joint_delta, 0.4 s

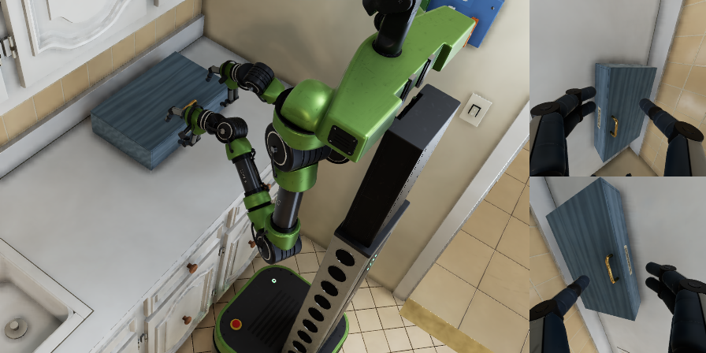R joints -22 0 125 152 65 25, 559 -114 245, 44 -5 -90, -89 10 -44, 78, tips 0 -48 146, 12 47 147, -12 47 147. L joints -23 -12 132 -36 -50 -149, 527 124 254, 61 4 -79, 79 5 62, 60, tips 0 39 146, 12 -38 146, -12 -38 146. Torso joints 757. Base. Camera -265 1050 1539, 28 -58 -77, -79 -59 15

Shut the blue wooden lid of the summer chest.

R517424588494488495511t500494500i500506500m500506500 L500500500500500500501t500500500i500500500m500500500 B500500500
